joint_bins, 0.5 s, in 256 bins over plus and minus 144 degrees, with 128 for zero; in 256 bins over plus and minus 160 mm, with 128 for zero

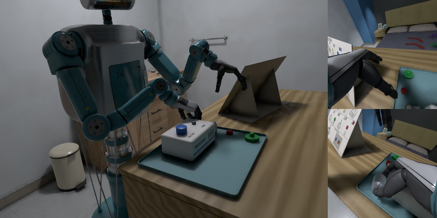R joints 29 8 -59 113 5 -76 68, 391 95 57, -6 45 -89, 99 13 0, 27, tips 15 17 124, 15 76 125, 7 44 74. L joints 35 17 -20 122 6 -102 70, 535 181 185, 28 -37 -88, -79 -61 0, 96, tips 15 12 123, 21 -106 124, 4 -106 125. Torso joints 322. Base. Camera 783 -711 406, -53 79 -31, 84 53 -8

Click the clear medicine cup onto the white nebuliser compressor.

128 128 128 128 128 128 128 17 130 148 122 131 108 122 128 128 127 128 128 128 128 128 128 128 255 128 128 128 128 128 128 128 128 128 128 128 128 128
